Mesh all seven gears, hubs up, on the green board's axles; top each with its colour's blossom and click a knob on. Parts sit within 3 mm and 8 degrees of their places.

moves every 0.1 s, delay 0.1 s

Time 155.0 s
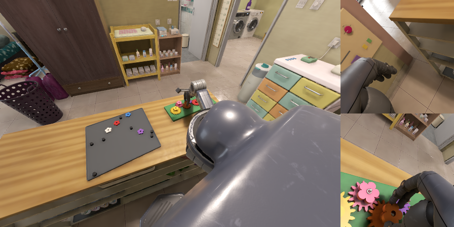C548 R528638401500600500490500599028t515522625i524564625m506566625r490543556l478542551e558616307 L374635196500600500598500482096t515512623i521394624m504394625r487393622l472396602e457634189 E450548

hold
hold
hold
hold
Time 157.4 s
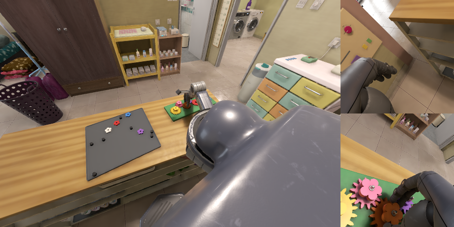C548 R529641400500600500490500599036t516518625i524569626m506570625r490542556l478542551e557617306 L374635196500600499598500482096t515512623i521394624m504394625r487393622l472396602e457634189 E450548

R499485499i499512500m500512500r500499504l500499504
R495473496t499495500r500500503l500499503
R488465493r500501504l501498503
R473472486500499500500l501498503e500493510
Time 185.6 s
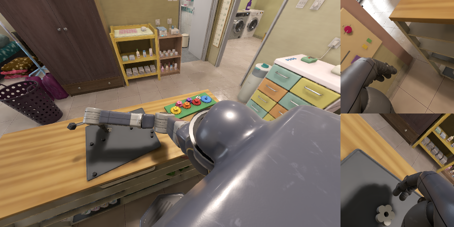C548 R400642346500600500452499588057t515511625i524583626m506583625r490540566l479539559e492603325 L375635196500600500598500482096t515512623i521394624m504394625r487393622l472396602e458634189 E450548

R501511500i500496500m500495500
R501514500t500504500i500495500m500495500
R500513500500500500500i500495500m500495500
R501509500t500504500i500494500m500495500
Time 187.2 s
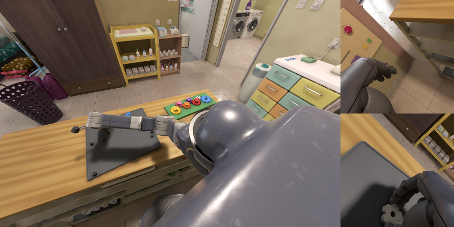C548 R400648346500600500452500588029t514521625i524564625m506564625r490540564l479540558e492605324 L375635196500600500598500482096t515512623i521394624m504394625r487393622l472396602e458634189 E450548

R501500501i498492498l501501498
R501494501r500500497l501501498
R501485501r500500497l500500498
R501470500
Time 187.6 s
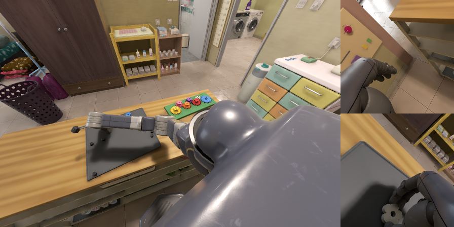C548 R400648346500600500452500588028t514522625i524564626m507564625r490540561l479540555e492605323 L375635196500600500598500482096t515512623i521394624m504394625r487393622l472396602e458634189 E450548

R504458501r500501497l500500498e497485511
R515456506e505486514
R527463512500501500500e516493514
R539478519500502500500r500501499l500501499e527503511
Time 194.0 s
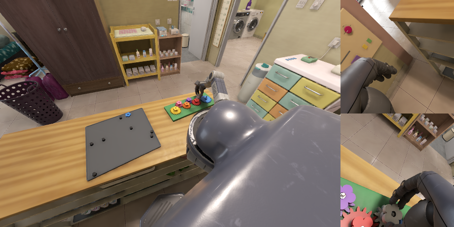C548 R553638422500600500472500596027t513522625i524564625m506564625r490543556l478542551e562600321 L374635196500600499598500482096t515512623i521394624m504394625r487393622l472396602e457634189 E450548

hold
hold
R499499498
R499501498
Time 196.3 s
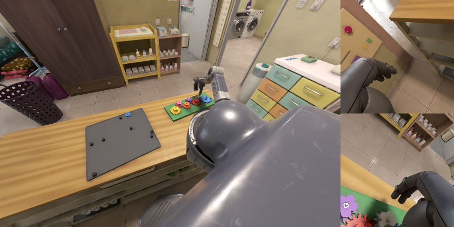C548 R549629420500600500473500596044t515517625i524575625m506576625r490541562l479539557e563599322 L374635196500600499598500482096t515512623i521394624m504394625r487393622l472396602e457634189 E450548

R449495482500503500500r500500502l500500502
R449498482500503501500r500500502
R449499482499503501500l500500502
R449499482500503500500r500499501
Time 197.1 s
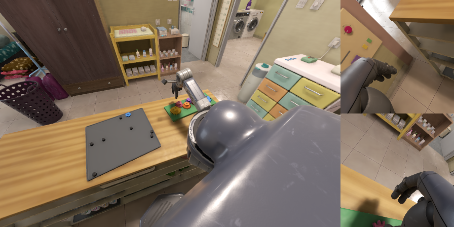C548 R504627406500600500482500598043t515517625i524575625m507576625r490540566l478539560e552608322 L374635196500600499598500482096t515512623i521394624m504394625r487393622l472396602e458634189 E450548

R449499482500503500500e477500511
R449499482500503500500e475498512
R449499482500503501500
R449499482500503501500
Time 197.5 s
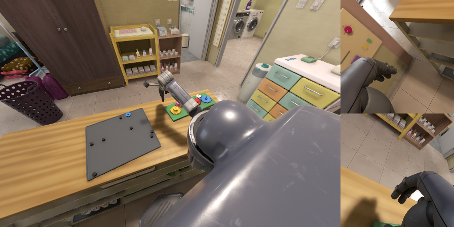C548 R482627398500600500487500599043t515517625i524575625m507576625r490540566l478539560e543608326 L374635196500600499598500482096t515512623i521394624m504394625r487393622l472396602e458634189 E450548

R449499483500503500500
R449499483500503500500
R449499482500504500500e465489512
R449499482500504500500
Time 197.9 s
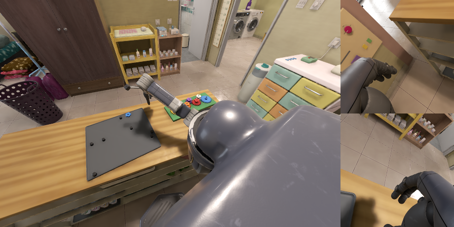C548 R459627391500600500492500600043t515517625i524575625m507576625r490540566l478539560e529606331 L375635196500600499598500482096t515512623i521394624m504394625r487393622l472396602e458634189 E450548

R449499482500503500500
R449500482500503500500
R450503483500503501500
R454509484500503501500e461489497
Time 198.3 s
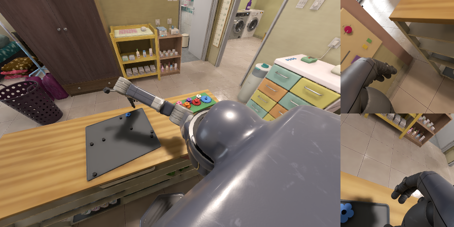C548 R436627383500600500497500600043t515517625i524575625m507576625r490540566l478539560e511601334 L375635195500600499598500482096t515512623i521394624m504394625r487393622l472396602e458634189 E450548

R466522488e473495495
R480532492500501500500
R493530496
R499520499
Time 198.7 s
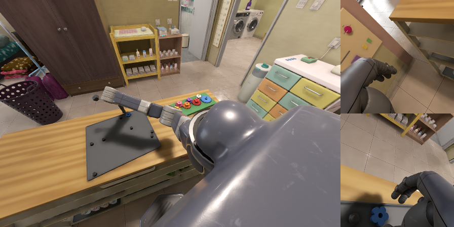C548 R423638379501600500500500600043t515517625i524575625m507576625r490540566l478539560e499599332 L375635196500600500598500482096t515512623i521394624m504394625r487393622l472396602e458634189 E450548

R501509500
hold
R502500499
hold
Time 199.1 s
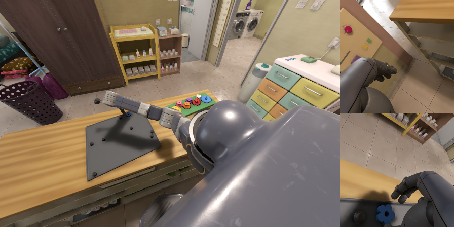C548 R423642379500600500500500600043t515517625i524575625m507576625r490540566l478539560e499601330 L375635195500600500598500482096t515512623i521394624m504394625r487393622l472396602e458634189 E450548

R501500500
R501504500
R501510500
R502513500
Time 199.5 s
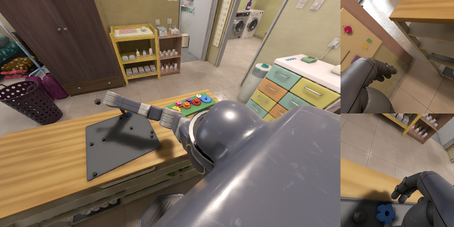C548 R423643379500600500500500600043t515517625i524575625m507576625r490540566l478539560e499601330 L375635195500600500598500482096t515512623i521394624m504394625r487393622l472396602e458634189 E450548

R501511500
R501506500
hold
hold
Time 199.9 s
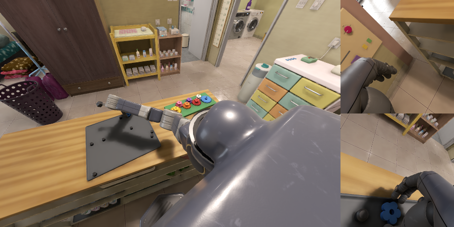C548 R423647379500600500500500600043t515517625i524575625m507576625r490540566l478539560e499603329 L375635195500600499598500482096t515512623i521394624m504394625r487393622l472396602e458634189 E450548

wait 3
R501500500
hold
hold
R501499493
R501499486
R501500484i499500500
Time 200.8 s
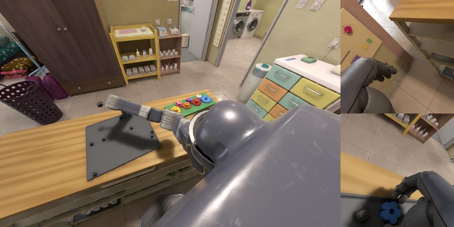C548 R424647378500600500500500600044t515517625i524576625m507576625r490540566l478539560e499603329 L375635195500600499598500482096t515512623i521394624m504394625r487393622l472396602e458634189 E450548

R502501486
R501503492
R501504497
R500503499
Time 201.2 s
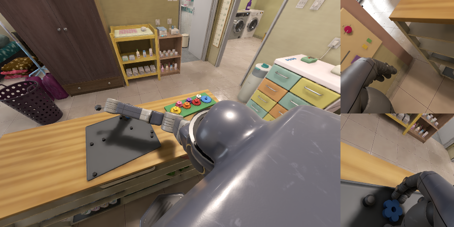C548 R424648373500600500500500600044t515517625i523576625m507576625r490540566l478539560e501606327 L375635196500600500598500482096t515512623i521394624m504394625r487393622l472396602e458634189 E450548

hold
Rt500500499
hold
Rt500505500i500496500m500496500
Ri500495500m500495500
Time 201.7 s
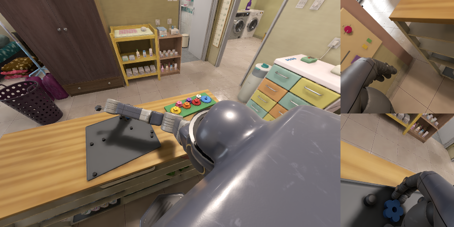C548 R424649373500600500500500600043t515518624i523576625m507576625r490540566l478539560e500606327 L375635196500600500598500482096t515512623i521394624m504394625r487393622l472396602e458634189 E450548

hold
Rt500505500i500495500m500495500
Rt501505500i500495500m500495500
Rt501506500i500495500m500495500
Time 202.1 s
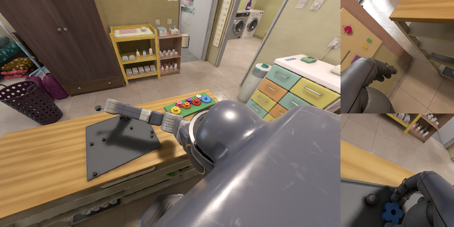C548 R423649373500600500500500600034t514521625i523570626m507570625r490540566l478539560e500606327 L375635196500600500598500482096t515512623i521394624m504394625r487393622l472396602e458634189 E450548

Ri500494500m500495500
Rt501503500i500499500m500499500
Rt501509498i500497499m500498499r500500499l500500499
Rt501515497i499495498m500496498r500500497l501500497
Rt502518496i499493498m499494498
Rt502518496r500500497l501501497
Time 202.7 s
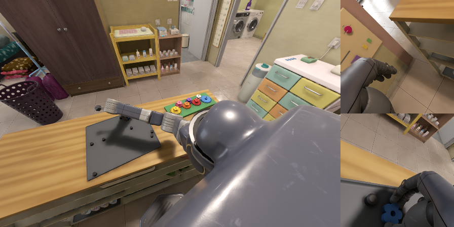C548 R423649373500600499500501600030t514521625i524566625m507566625r490540565l478539559e500606327 L375635196500600500598500482096t515512623i521394624m504394625r487393622l472396602e458634189 E450548

Ri499493498m500493498r500500497l501501497
hold
Rr500500497l500500498
R502500501r500501497l500500498
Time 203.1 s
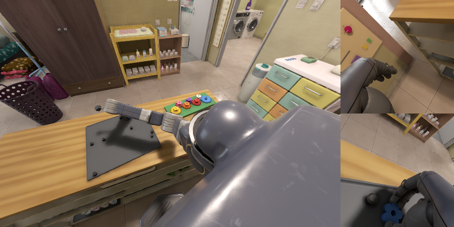C548 R423649373500600499500501600028t514523625i524566625m506565625r490540561l479540555e500606327 L375635196500600500598500482096t515512623i521394624m504394625r487393622l472396602e458634189 E450548

R502495501
R501486501r500501497l500501498
R501471500e498489508
R503459500e499486511
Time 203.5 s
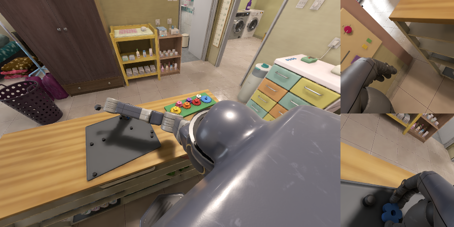C548 R424646373500600500500500600028t515523624i524566625m506566625r490541558l479540553e500605327 L375635196500600499598500482096t515512623i521394624m504394625r487393622l472396602e458634189 E450548

R512456503r500501499l500501499e505488511
R524461506e514493510
R538476511500501500500e526501507
R547491515r499502499e535508503
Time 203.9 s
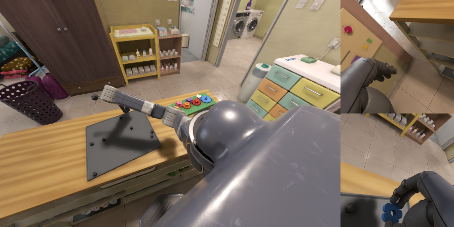C548 R427631374500600500500500600027t515523624i524566625m506566625r490542557l478541551e503601332 L375635196500600500598500482096t515512623i521394624m504394625r487393622l472396602e458634189 E450548

R551498516e539512499
R551499515e538512496
R550500515e536511493
R550500515500501500500e535509491
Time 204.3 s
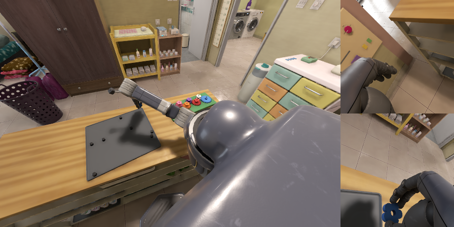C548 R450626381500600500500500600027t515523624i524566625m506566625r490543556l478542551e520605332 L375635195500600500598500482096t515512623i521394624m504394625r487393622l472396602e458634189 E450548

R551500515e533508490
R551500515e531507489
R550499515e529506489
R550499514500501499500e527505488
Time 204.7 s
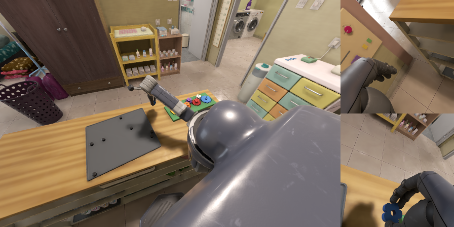C548 R472627388499600500501500600027t515523624i524566625m506566625r490543556l478542551e534609327 L375635196500600500598500482096t515512623i521394624m504394625r487393622l472396602e458634189 E450548

R550499515e525504488
R550499515e524502487
R550500515500501500500e523501487
R551500515e521500488
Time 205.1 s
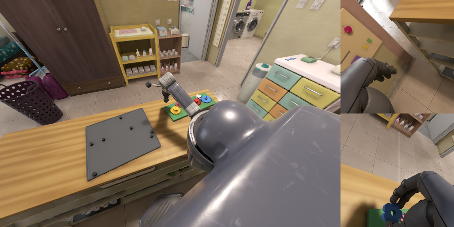C548 R494627395500600500502500600027t515523624i524566625m506566625r490543556l478542551e546611322 L374635196500600500598500482096t515512623i521394624m504394625r487393622l472396602e458634189 E450548

R551499515e519500490
R550498515e518498492
R550499514501501500500e517496493
R550499514e516495494
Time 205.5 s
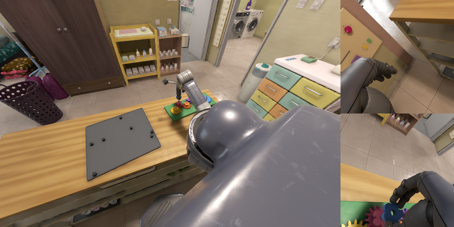C548 R516627402500600500503500600027t515524624i524566625m506566625r490543556l478542551e554610317 L374635196500600499598500482096t515512623i521394624m504394625r487393622l472396602e458634189 E450548

R550499515e514493496
R550499515500501500500e513491498
R551499515e513490500
R550499514e512489501
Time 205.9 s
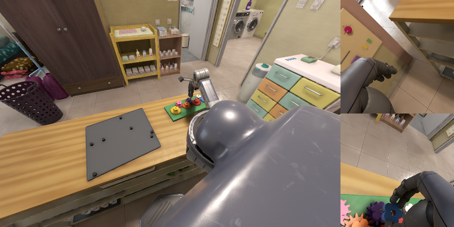C548 R538627409500600500504500600027t515524624i524566625m506566625r490543556l478542551e561608316 L374635196500600499598500482096t515512623i521394624m504394625r487393622l472396602e458634189 E450548

R550499514e511487503
R549501514e510486504
R543508512e507490504
R535515510501501499500e503494503
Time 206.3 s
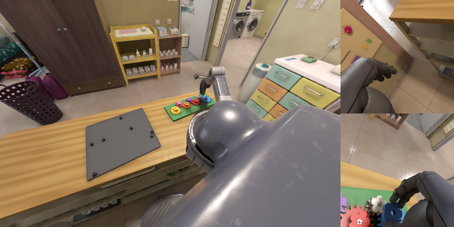C548 R560627416499600500504500600027t515524624i524566625m506566625r490543556l478542551e566602317 L374635196500600499598500482096t515512623i521394624m504394625r487393622l472396602e458634189 E450548

R520516505
R506514500
R499508498
Rt500515497m500493497
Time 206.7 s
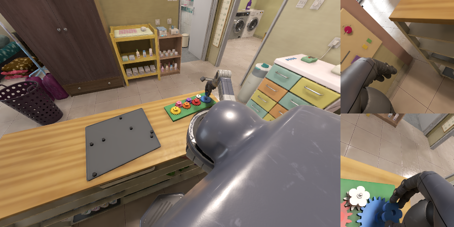C548 R569634419500600500505500600027t515524624i524566625m506566625r490543556l478542551e566601317 L374635196500600499598500482096t515512623i521394624m504394625r487393622l472396602e457634189 E450548

R500499499500500500500
hold
hold
hold
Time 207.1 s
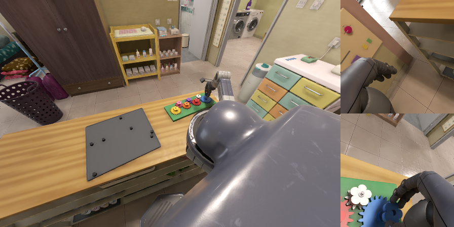C548 R569635419500600500505500600027t514524625i524566625m506566625r490543556l478542551e566601317 L374635196500600499598500482096t515512623i521394624m504394625r487393622l472396602e457634189 E450548

R499499498
R498500497
R499502497
R500504498
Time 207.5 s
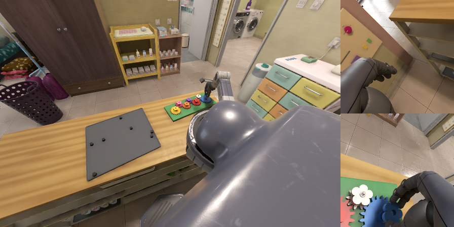C548 R569636419500600500505500600027t514524625i524566625m506566625r490543556l478542551e566602317 L374635196500600499598500482096t515512623i521394624m504394625r487393622l472396602e458634189 E450548

R500505499
R500505499
R500504499
R500504498
